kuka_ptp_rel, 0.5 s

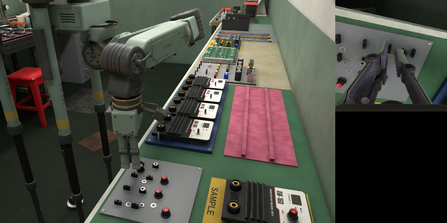R joints 5 109 90 101 72 87 -116, 504 -419 857, 0 0 -100, -19 98 0, 12. Torso joints 578. Base. Camera 735 -927 1264, -24 86 -45, 96 26 0

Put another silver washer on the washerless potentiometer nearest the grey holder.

PTP_REL {A1 -14.79, A2 -2.00, A3 -8.59, A4 8.24, A5 -0.22, A6 5.71, A7 4.30}
GRIP(8.9)
SET_torso({t1 -0.9})
